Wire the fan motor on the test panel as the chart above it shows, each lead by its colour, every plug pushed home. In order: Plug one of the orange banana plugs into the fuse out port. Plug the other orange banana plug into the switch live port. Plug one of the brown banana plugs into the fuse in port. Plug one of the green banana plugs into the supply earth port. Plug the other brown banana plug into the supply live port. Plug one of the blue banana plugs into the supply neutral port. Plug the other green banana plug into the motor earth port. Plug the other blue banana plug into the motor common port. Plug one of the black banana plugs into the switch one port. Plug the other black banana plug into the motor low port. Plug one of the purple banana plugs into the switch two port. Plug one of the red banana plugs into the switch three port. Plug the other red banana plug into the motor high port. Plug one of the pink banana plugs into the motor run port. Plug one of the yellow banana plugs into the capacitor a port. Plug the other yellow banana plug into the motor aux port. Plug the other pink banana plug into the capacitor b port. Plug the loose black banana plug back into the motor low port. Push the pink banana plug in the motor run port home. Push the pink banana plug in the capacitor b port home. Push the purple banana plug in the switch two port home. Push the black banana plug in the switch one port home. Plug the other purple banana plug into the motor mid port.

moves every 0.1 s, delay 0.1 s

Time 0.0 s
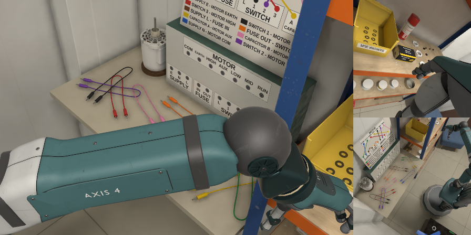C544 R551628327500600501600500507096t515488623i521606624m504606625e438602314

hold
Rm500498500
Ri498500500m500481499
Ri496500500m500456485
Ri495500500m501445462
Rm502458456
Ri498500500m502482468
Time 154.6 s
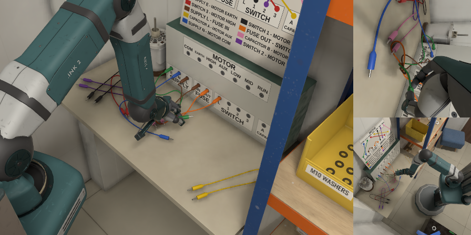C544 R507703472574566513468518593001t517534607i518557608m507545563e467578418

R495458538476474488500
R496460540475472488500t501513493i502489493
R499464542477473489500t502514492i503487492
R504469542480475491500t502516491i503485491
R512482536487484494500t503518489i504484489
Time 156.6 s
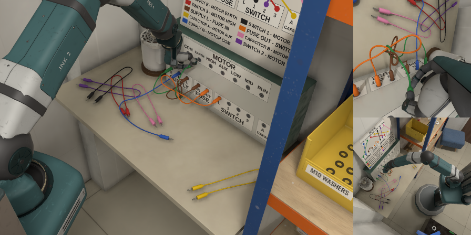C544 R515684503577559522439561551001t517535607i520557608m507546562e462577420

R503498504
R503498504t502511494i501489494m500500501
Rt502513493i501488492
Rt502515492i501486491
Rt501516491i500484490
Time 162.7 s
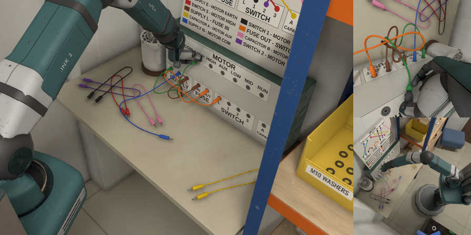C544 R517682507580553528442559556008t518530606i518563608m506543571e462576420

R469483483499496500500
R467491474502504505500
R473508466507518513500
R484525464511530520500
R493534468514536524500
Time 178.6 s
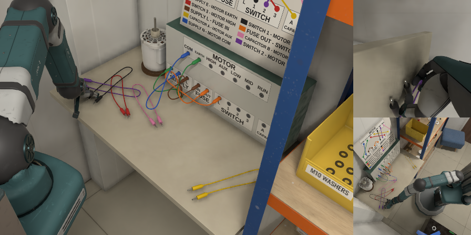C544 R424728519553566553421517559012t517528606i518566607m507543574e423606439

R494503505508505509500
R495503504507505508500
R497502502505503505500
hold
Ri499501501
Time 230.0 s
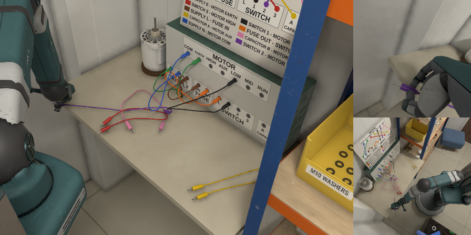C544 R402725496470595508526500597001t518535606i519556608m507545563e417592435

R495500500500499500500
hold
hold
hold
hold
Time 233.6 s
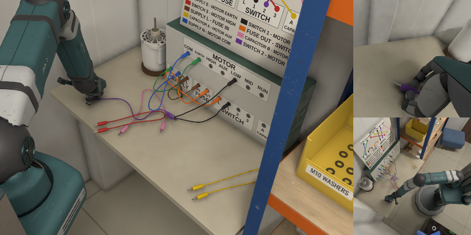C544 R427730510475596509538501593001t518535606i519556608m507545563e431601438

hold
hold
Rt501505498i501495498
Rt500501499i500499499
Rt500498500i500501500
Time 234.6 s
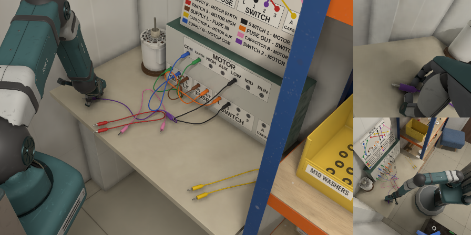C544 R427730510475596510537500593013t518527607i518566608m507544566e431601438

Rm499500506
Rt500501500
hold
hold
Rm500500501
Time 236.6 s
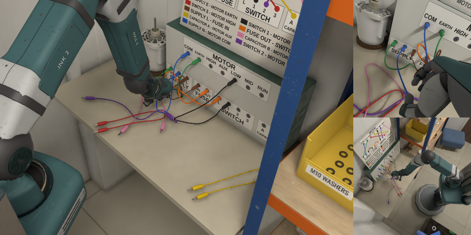C544 R490707480480595524579500562011t517528606i518566608m506543574e464576419

R524522489500505500500
R514516492
R507508495500501499500
R503502498
hold
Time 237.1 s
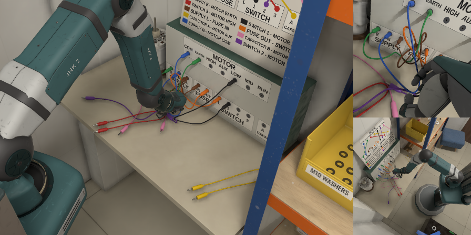C544 R497714477482595525582500558011t517528606i518565608m506543574e469582419

hold
R497498492
R494497483500501500500
R494496475500502500500
R496496471500503500500
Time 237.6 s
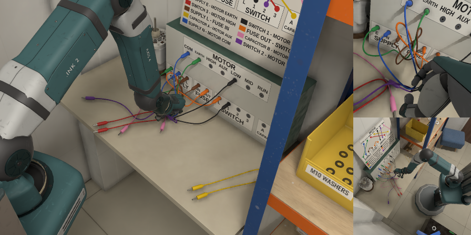C544 R495713471482595525582500557011t517528606i518565608m506543574e469579418

R503498471500504500500
R509501473500505500500
R511502478499505500500
R510502485499504500500
R506501493
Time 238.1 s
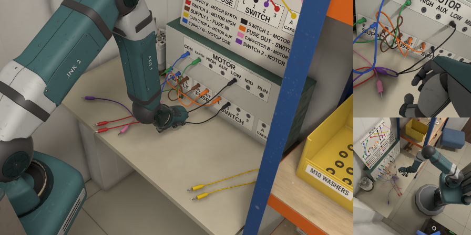C544 R499713458484595527587500550011t517528606i518565608m506543574e473577413

R502500498500501500500
hold
hold
hold
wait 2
R496498508501499500500
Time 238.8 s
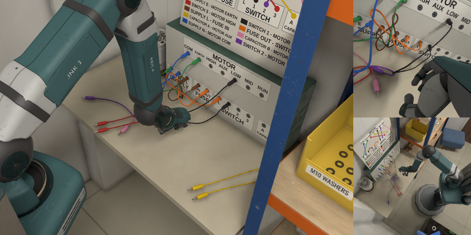C544 R499712458484595527587500550011t517528606i518565608m506543574e474577413

R492495516502498501500t500501500
R489494524502498501500
R490494528502498502500
R495496531503498501500
R502499532503499501500
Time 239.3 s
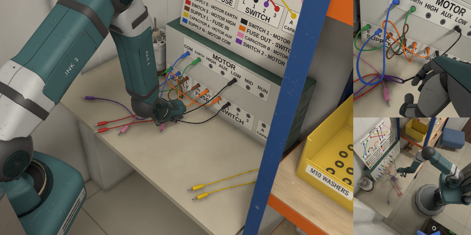C544 R495710469482594529585500552011t517529606i518565608m506543574e469577417

R507502532503500501500
R509505531503501502500
R510511527503502502500
R509519522504503502500
R506526514505504502500
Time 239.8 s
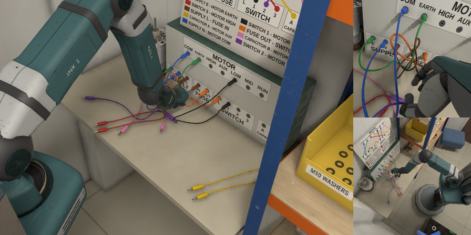C544 R499713484480592534586500551010t517529606i518565608m506543574e469586422

R503529508505505503500
R501525503504504502500
R500519500503503501500
R500510499i499499500
hold
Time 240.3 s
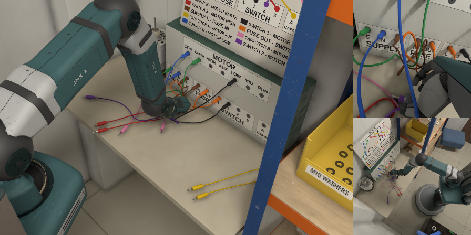C544 R499725488479589541589500545010t517529606i518565608m506543574e471597425

hold
hold
hold
R497505498i500499500
R495509497501500501500
R496512498
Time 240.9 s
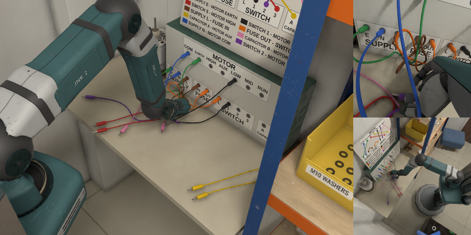C544 R499727487479588541589500545010t517529606i517565608m506543574e471599425

R499511499
R500508499500500500500
Rt500500501
hold
hold
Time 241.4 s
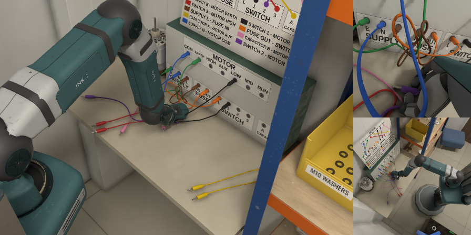C544 R498730487479588542589500545009t518530606i518564608m506543574e471601426

Rt499502501i500497500
Rt500505500i501495500
Ri501495500
Ri501495500
Rt499503500i500495500
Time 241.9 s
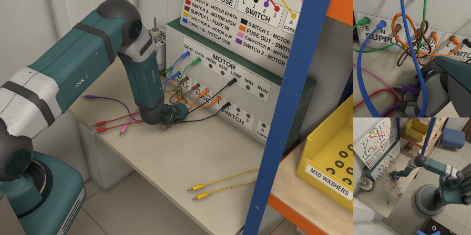C544 R498730487479588542589500545004t519533607i518560608m506543574e471601426

Ri500495500
Rt499500499i500497499
Rt499505497i501494497m500500498
Rt500510495i502490494m500500497
Rm500500497
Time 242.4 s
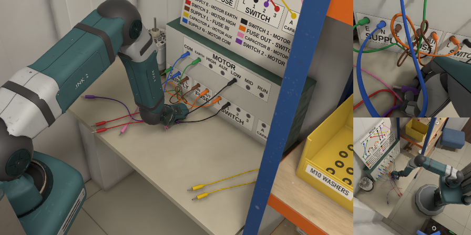C544 R498730487479588542589500545001t519533606i519556608m506543573e471601426

Rt500510495i502491495m500500497
R500498500m500500497
R499493500t500510495i502491495m500500497
R499488500m500500497
R499486499t500507497i500493497m500500497
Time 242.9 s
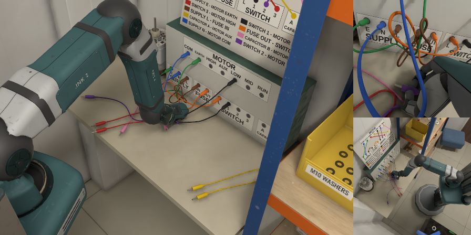C544 R498728487479588542589500545000t519534606i520556607m506543568e471599425

R499490499t499505498i499495498m500500497
Rt500505498m500500497
Rm500501498
hold
hold
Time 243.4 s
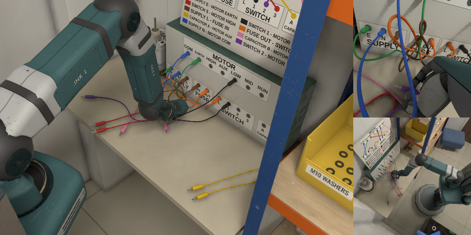C544 R498725486479588542589500545001t518534607i519556608m506544564e470597425

Rm500501499
hold
hold
R500495494
R499489486500501500500t500508496i501493496
R498481476500502500500t501510495i502491495
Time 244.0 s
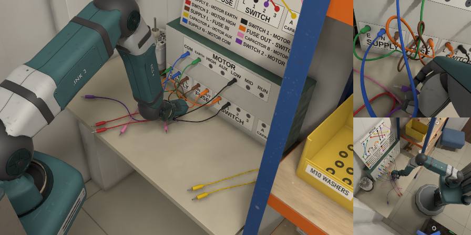C544 R498723484479588542590500544001t518534607i519556608m506545563e471594424

R498477469500504501500
R501473464500506502500t501511495i502490495
R505472462500508503500t501513493i502488493
R509472461501511505500t501515492i502487492
R514474461501515508500t502517490i503485490
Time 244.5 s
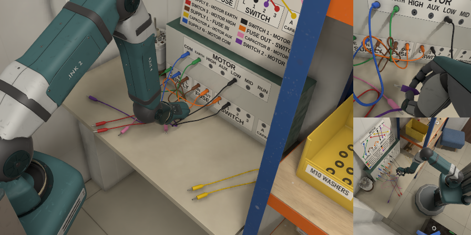C544 R500709466481587546594503533001t518534607i519555608m506545563e473578415

R519477462501519511500t502518489i504484489
R525480463502523514500t502520488i504482488
R530488467503529518500
R535494471504533520500
R536499475505534521500
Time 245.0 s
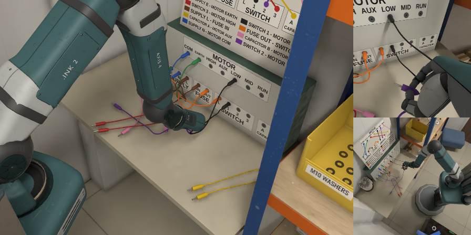C544 R513701449481579559595530490000t518535607i519555608m506545563e477568402

R536502478504534520500
R535504484504533519500
R532507492503532519500t502518489i504483488
R528512505503530518500t502520488i504481487
R524516518502527517500
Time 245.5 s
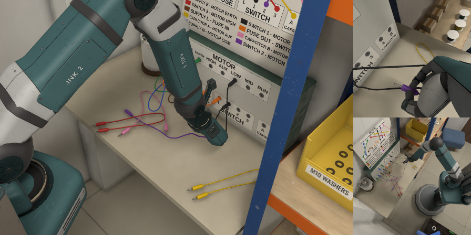C544 R531704448494570571556561444000t519535607i519555609m506545563e483571399

R520517529501520513500t502520487
R518515536500513509500
R514512536
R511509530500501501500
R507507522500499500500
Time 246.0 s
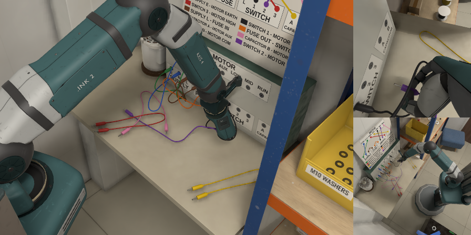C544 R538710463497569572539567437000t519535607i519555609m506545563e486584407

R505504515t502519488i504482487
R503502508500499499500t501515492i503486491m500501499
Rt500511494i502490494
Rt500510494
hold
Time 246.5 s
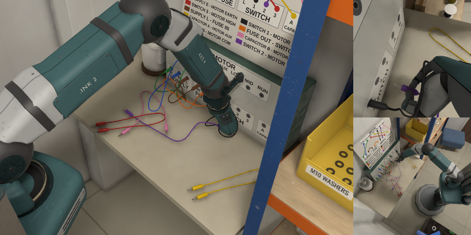C544 R540711467497569572540567438001t518535607i519555609m506546562e486588408

R500500500500500500500
hold
hold
hold
hold
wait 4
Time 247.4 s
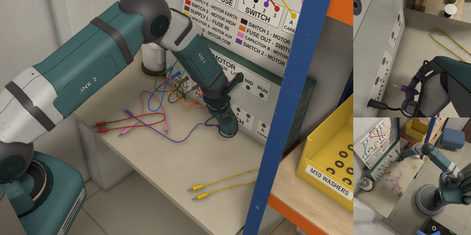C544 R540711467497569572540567438001t518534607i520555609m506546562e486588408

hold
hold
hold
hold
hold
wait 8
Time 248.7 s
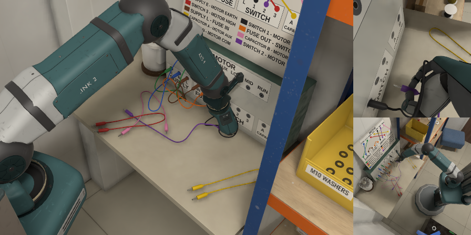C544 R540711467497569572540567438001t518534607i520555609m506546562e486588408

hold
R504500504500499499500
R509500509500497498500
R510501510500496498500
R509501508500497498500
R505500505
hold
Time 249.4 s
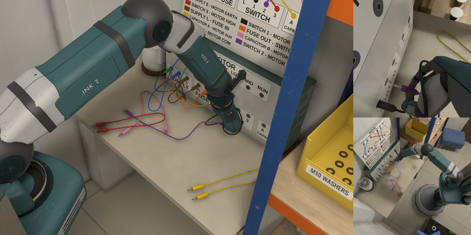C544 R543712471495569572545566440001t518534607i520555609m506546562e487591409

hold
hold
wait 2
R502500501500503501500
R503500502501505502500
R503500503
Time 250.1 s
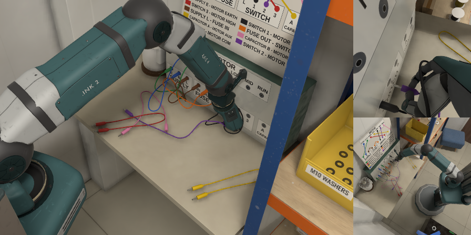C544 R544711471496569572543567439001t518534607i520555609m506546562e487592409

R503500503
R503500503500500500500
R503500503
R504499502
R505498502
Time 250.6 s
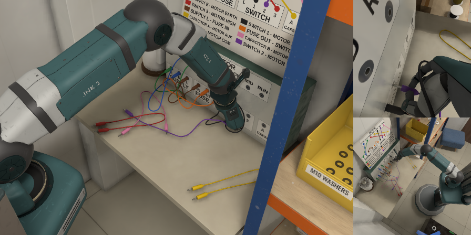C544 R546712473497569573541567438001t518534607i520555609m506546562e487593410

R504498501
Rm500499501
Rt501513493i501488493
Rt502515492i502486492
R501499500501501499500t502518490i502484489
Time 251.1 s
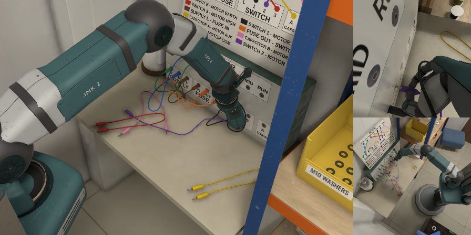C544 R547711473497569573541567438001t517534607i520555609m506545563e488594410

R501499500504505498500t503519488i503482487
R500499500508509496500t503521487i504481486
R500499501510511495500
R501500500511511496500
R501500500511511496500
